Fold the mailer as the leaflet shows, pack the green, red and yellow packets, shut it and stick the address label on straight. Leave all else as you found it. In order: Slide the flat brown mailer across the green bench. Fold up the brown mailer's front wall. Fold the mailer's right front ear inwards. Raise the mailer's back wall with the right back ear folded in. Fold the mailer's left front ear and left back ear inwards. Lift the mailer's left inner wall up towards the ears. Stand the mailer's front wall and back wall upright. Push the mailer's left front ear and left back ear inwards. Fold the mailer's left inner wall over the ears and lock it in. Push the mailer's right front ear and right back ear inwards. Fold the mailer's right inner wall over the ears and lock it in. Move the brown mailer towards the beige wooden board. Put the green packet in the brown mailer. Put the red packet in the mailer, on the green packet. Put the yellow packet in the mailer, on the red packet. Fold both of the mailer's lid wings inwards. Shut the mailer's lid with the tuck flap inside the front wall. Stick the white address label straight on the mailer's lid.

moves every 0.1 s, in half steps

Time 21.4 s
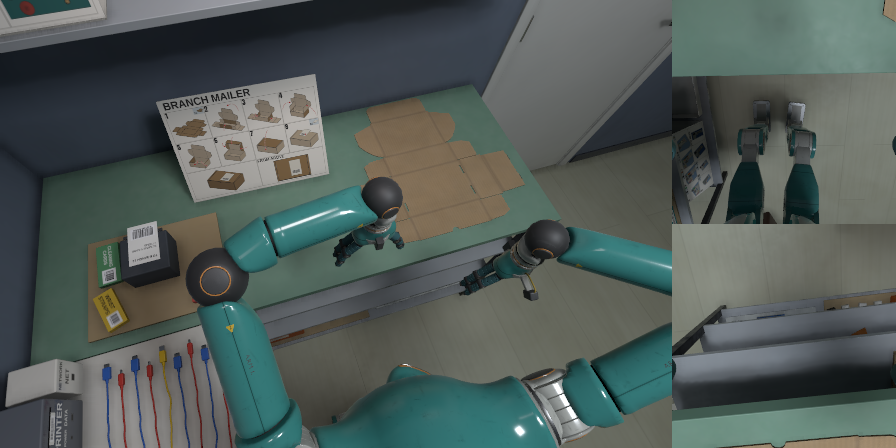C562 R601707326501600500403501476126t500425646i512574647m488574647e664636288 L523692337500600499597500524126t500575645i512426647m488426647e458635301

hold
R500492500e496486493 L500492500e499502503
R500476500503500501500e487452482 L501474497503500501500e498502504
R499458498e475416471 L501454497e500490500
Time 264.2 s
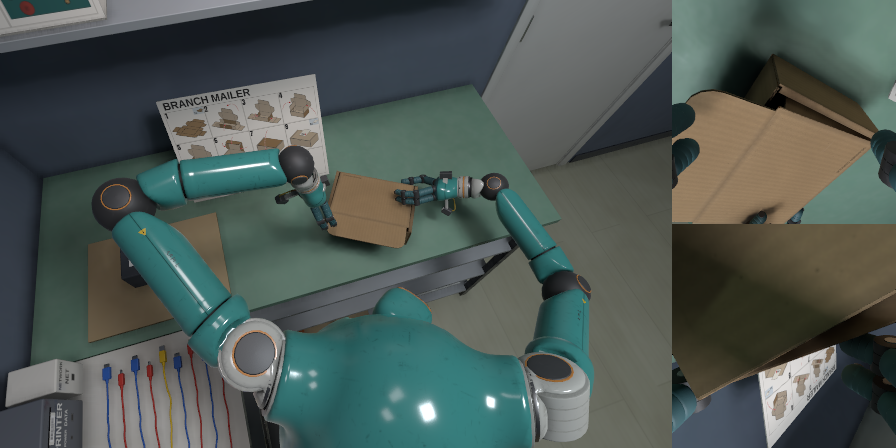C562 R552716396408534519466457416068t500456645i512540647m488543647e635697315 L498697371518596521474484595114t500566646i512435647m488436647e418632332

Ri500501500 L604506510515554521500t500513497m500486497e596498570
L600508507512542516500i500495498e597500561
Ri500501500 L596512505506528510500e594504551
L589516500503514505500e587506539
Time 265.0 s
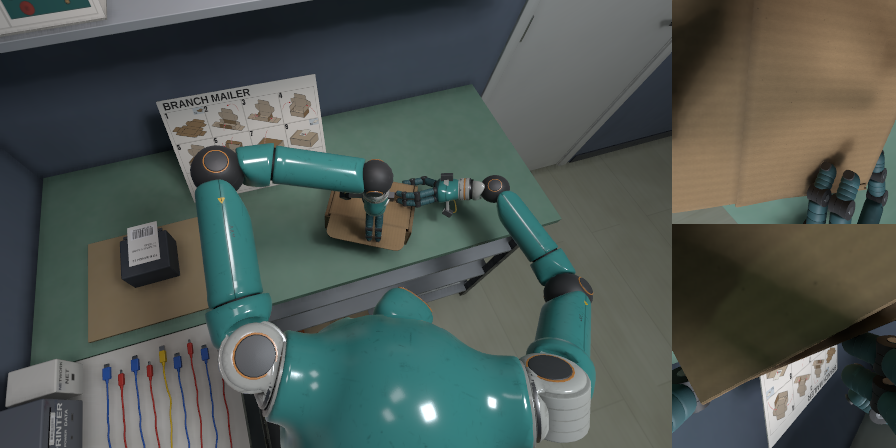C562 R553717396408535519466457416069t500456645i512542646m488543647e635697315 L530708372513596525510474596126t500579643i512422644m488422644e450637351

L497552499512500497500
L501544506515500498500
L502538508513500499500
L499514494506500499500i500504502
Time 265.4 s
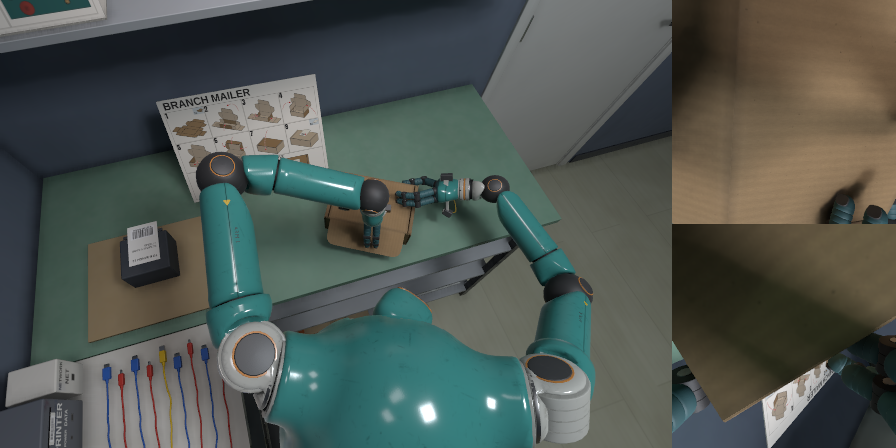C562 R553716396408535519466457416070t500456645i512544647m488543647e635697315 L531717373514594532510466594126t500579643i512419643m488420643e451642352

R501500502498500501500i500499500 L491486470497500499500i500504502m500502501
R499496503492502502500 L488464453496500500500i500504502
R499494503486506504500 L487460447i500503502
R498496501 L493472465498500501500i500501501
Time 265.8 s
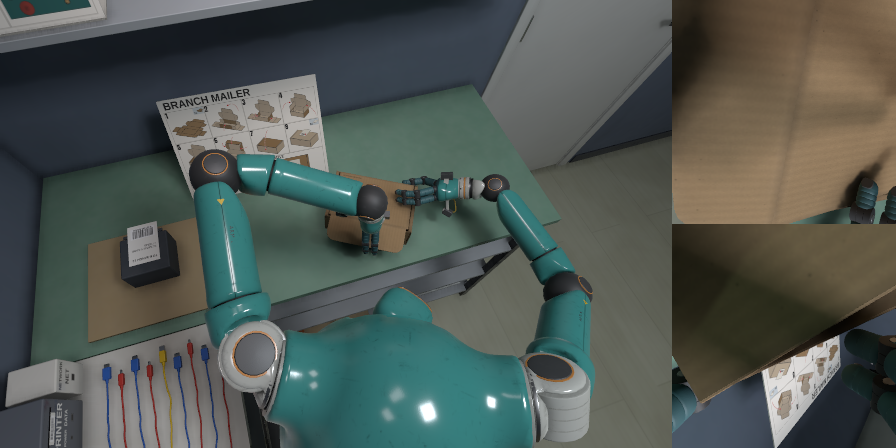C562 R553716396408534519465452419070t500456645i512543646m488543647e635697315 L529711364514594530510468594126t500579643i512423645m488422644e448638351

R500500500496502500500 Li500499500
hold
Li500499499
L500498500
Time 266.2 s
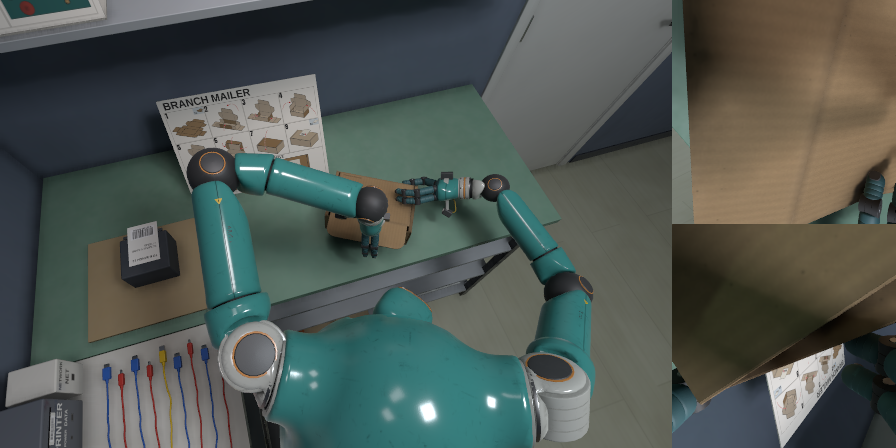C562 R553716396408534519465450421070t500456645i512543647m488543647e635697315 L528710363513595529510469595126t500579643i512423645m488422644e448637351

L503490505e502488499
L504484511
L505490520
R499498503496502500500 L507498526
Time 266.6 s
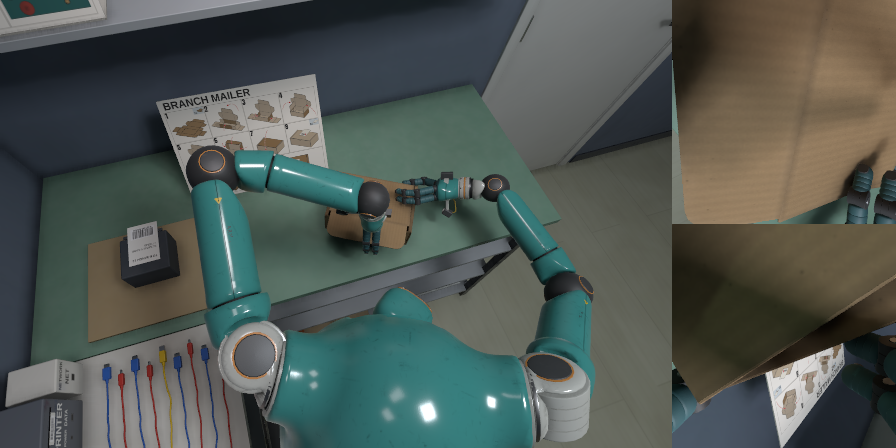C562 R553716396408534519465450421070t500456645i512543647m488543647e635697315 L529708365513595529510469595126t500579643i512422644m488422644e449635350

R497494507477508505500 L508504528502500499500
R497488511459514509500 L507506526504500500500
R499490510463514508500 L506506529506500499500
R499494505475508506500t500502500 L505504532506500499500
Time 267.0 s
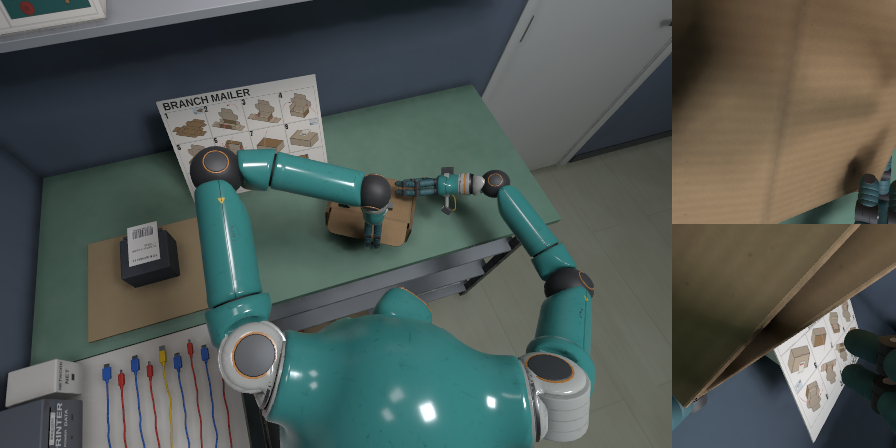C562 R553714399408534520461434436074t500453645i512543647m488543647e635695317 L530709371514594531510467594126t500579643i512419643m488417642e450636351

R496498500481504504500 L506500534506498499500i500503502m500506503
R495498499483504503500t500505500e501490506 L509498534506498499500i500505503m500509504
R493500497483504503500t500508500 L510496536508498498500i500508504m500511506
R493500497484504505500t500509500 L510494536508498498500i500510505m500514507
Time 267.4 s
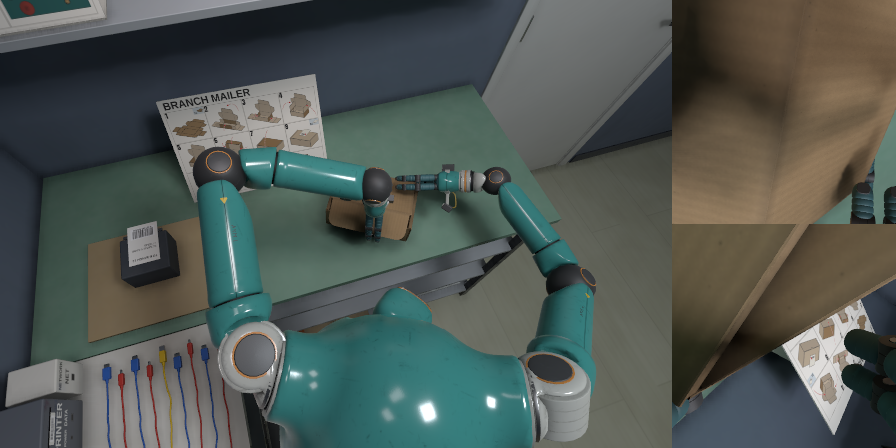C562 R553713400408535520460426446076t500451645i512543647m488543647e635693318 L531709377514593534510465593126t500579643i512417642m488415641e451637351

R495500499486504504500t500510500 L509492534508498498500i500509504m500514506
R496500500486504504500t500509500 L508490533i500507503m500512505
R496498500486502504500t500509500 L508488533506498499500i500505502m500510504
R497498499488502503500 L509488530506498499500
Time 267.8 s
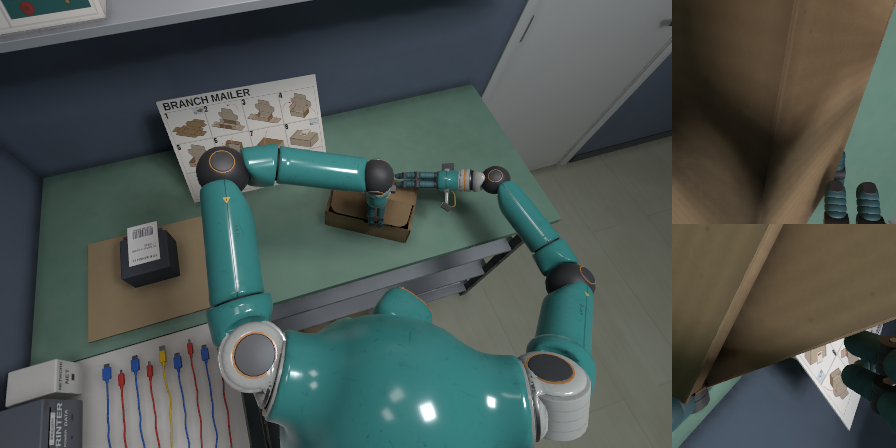C562 R552712400408534520460420455070t500456645i512543647m488543647e634692319 L533707383514592537510461592126t500579643i512425646m488424645e452637352

R497498499492502502500 L505492520i500501501
Rt500505500 Li500499499m500506502
Li500497498m500505502
Li500496498m500504501
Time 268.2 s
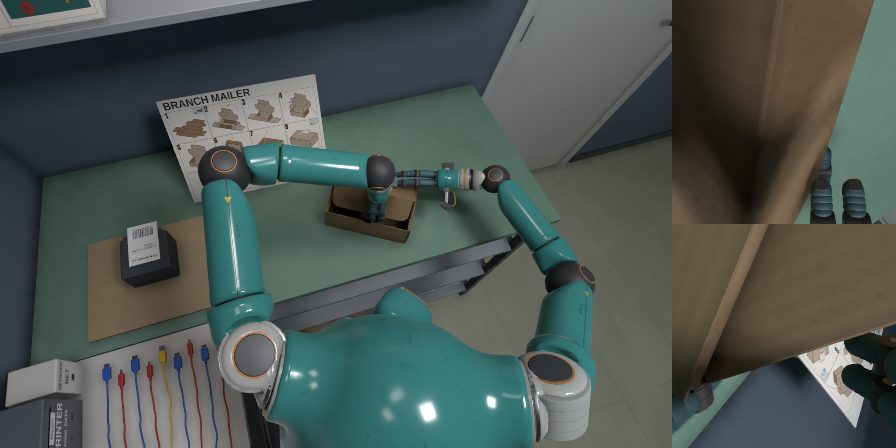C562 R552712401408534520460418458068t500458645i512543647m488543647e634692319 L534706386514591539509460591126t500579643i512425645m488425646e453637352

Rt500503500 Lm500503501
Lm500502501
Rt500502500 Lm500502501
Lm500502501
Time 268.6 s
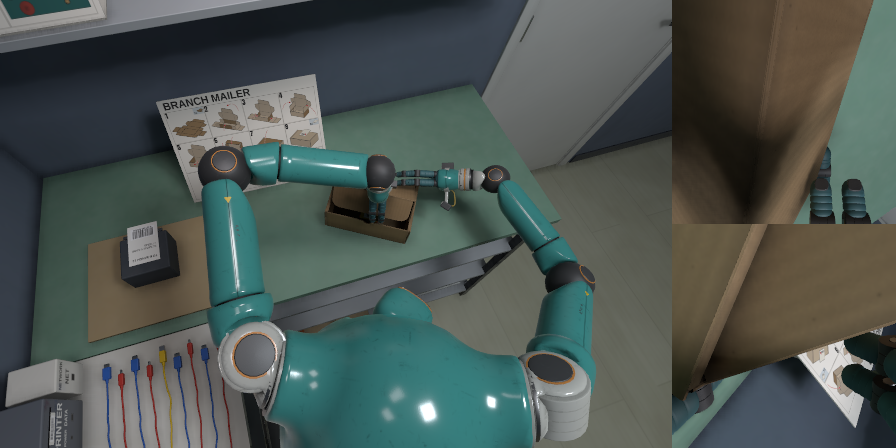C562 R552712401408534520461418458068t500458646i512543647m488543647e634692319 L534706386515591539509460591126t500579643i512422644m488424645e453637352

Rt500501500 Lm500502501
R499504494511496498500 L499502498
R499506491523492495500t500501500 L497504495m500502501
R498508489526490493500t500500501 L496506493m500502501
